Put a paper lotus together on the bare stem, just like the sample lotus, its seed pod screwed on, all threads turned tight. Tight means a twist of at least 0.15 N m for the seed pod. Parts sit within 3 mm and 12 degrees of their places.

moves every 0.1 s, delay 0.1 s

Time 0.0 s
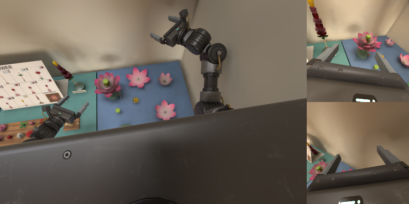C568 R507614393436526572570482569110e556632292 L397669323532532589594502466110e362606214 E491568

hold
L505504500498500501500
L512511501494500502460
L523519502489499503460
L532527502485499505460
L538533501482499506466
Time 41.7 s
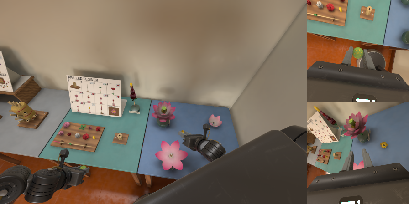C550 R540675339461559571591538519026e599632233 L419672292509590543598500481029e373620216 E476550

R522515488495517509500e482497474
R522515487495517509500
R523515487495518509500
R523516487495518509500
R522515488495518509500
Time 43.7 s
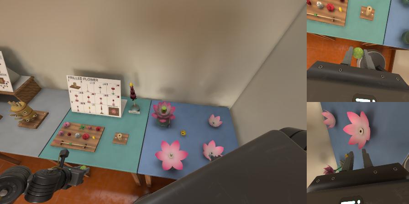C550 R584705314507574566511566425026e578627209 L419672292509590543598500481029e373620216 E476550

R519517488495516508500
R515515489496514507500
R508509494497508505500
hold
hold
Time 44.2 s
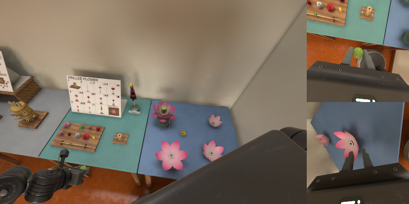C550 R591713308512580559485560421026e576629210 L419672292509590543598500481029e373620216 E476550

R500500500
hold
R501504503
R502513509
R503519514501499499500
R503521516
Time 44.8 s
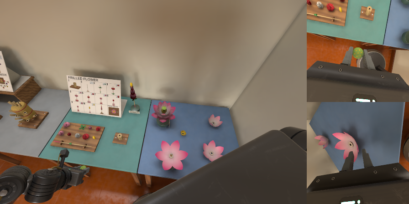C550 R592715310511581558484559421026e577630212 L419672292509590543598500481029e373620216 E476550

R503518514
R502513510
R501508505
hold
R501501501
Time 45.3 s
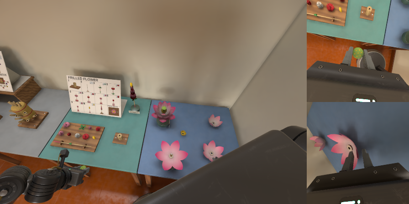C550 R593722315512580559485560421026e578634220 L419672292509590543598500481029e373620215 E476550

hold
R500501500499500500474
hold
hold
hold
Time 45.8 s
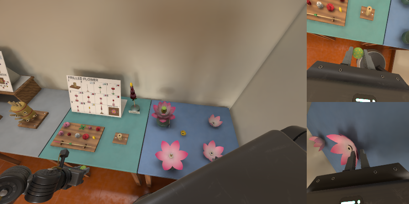C550 R593723316512580558485559421007e578634220 L419672292509590543598500481029e373620216 E476550

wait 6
R501500499
hold
hold
hold
R500491500500499500500
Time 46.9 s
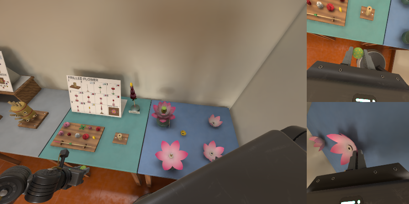C550 R593723316512580558485560421003e578634220 L419672292509590543598500481029e373620216 E476550

R499480500500496500500
R497469501500490500500
R494463501501484500500
R491461500501480500500e534480488
R488461499500479501500e535480491
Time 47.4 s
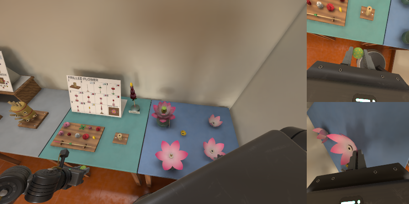C550 R592711316503580560497560420003e585630216 L419672292509590543598500481029e373620216 E476550

R484462499500480501500e535480496
R481463499500480501500e536480499
R476466498500479500500
R473469498500479500500
R469472497500479500500
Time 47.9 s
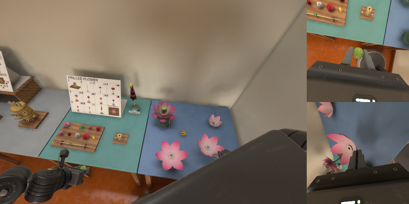C550 R583693315483580557524559423003e601620214 L419672292509590543598500481029e373620216 E476550

R466475497500480501500
R463479496500480501500
R461482497500480500500
R459486496500480500500
R459490496500480500500
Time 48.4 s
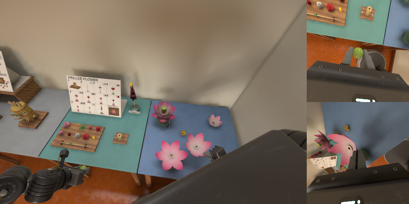C550 R566682313466580549548559436003e612616220 L419672292509590543598500481029e373620216 E476550

R459494496500480500500
R458496496500480500500
R458499495500480500500
R461503495499481500500
R468505496499484501500e495514528
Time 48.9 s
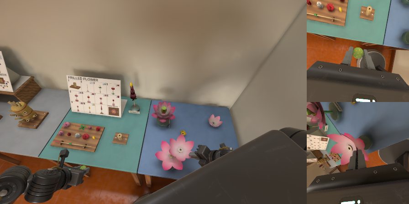C550 R546680311452581535567559455003e616620233 L419672292509590543598500481029e373620216 E476550

R477506497500488501500e493511520
R487505498500493500500
hold
hold
hold
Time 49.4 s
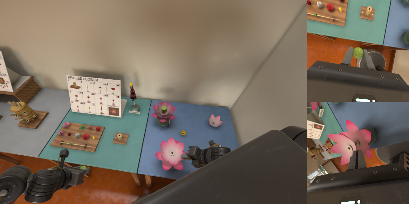C550 R538682310448581527573559465003e614625242 L419672292509590543598500481029e373620216 E476550

hold
hold
hold
R500499501
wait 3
R499503500500501500500
R498506500500502500500
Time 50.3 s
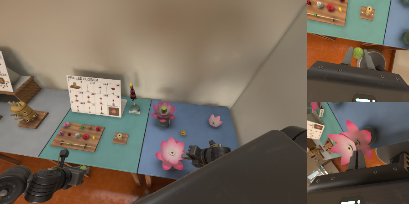C550 R538682310448581527573559465003e614625242 L419672292509590543598500481029e373620216 E476550

R498510499
R500512499
R500512500
R500510500
R500509500
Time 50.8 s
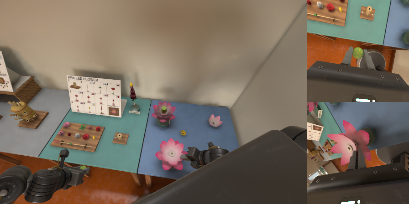C550 R537687310448581528572559463003e611626239 L419672292509590543598500481029e373620216 E476550

R500510500
R500512499500500500500
R500511500
R500509500
R500507500
